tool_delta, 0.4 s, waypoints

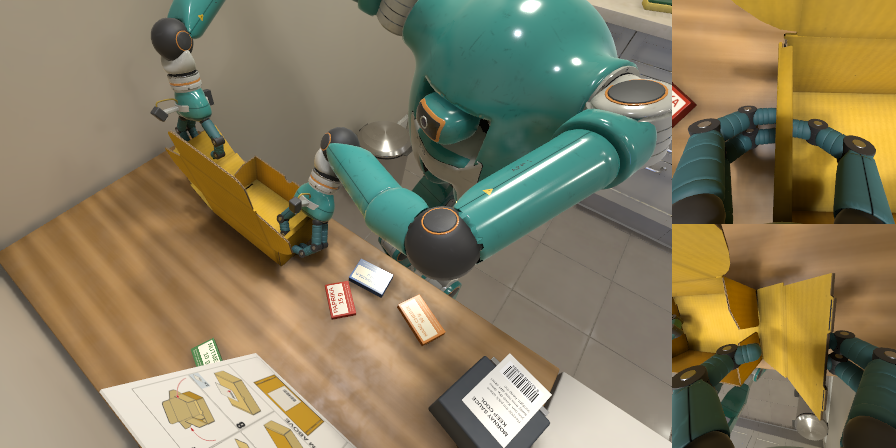R -283 558 609, 7 96 -27, -76 23 60, 46, tips 0 -32 130, 12 32 131, -12 31 131. L -84 637 412, -41 79 -45, -76 -3 65, 4, tips 0 10 128, 12 -11 130, -12 -11 130. Base. Camera 655, 1 80 60, 100 -1 0

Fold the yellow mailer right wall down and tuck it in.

R506430482498512497499t500500500i500498499m500500500 L495500507506502505496t500490494i500509496m500508496 B500500500
